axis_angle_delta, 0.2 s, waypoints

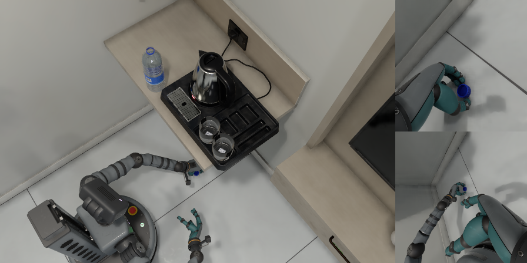R 364 -154 306, -1 100 1, 72 1 -69, 96, tips 15 -12 123, 23 106 124, 6 107 126, -10 40 66, -22 39 60. L 587 72 16, 0 0 -100, -98 21 0, 39, tips 15 -21 124, 24 -75 125, 6 -74 125, -10 -41 65, -21 -39 59. Camera 147 -522 2193, 25 34 -91, 80 -60 0

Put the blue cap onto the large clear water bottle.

right position: 0.0 0.0 0.0; thumb: 0.0 0.0 0.0; index: 0.0 0.0 0.0; middle: 0.0 0.0 0.0; ring: 0.0 0.0 0.0; little: 0.0 0.0 0.0
left position: 0.0 0.1 -0.2; rotation: 0.10 -0.92 0.39 0.1; gripper: 4.4; thumb: 0.0 0.4 0.0; index: 0.0 -0.1 0.1; middle: 0.0 -0.2 0.0; ring: 0.0 0.0 0.1; little: 0.0 0.0 0.1
